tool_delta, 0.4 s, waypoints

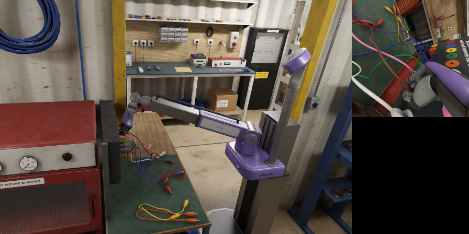R -272 864 1453, -50 86 6, 21 20 -96, 14, tips 15 33 122, 25 62 123, 6 61 123, -8 28 64, -17 31 56. Base. Camera 1157, 3 45 89, 100 -8 0

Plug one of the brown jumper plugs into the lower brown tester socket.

R499499499500500500486t500521492i498489497m499488495r499501499l501500501 B500500500
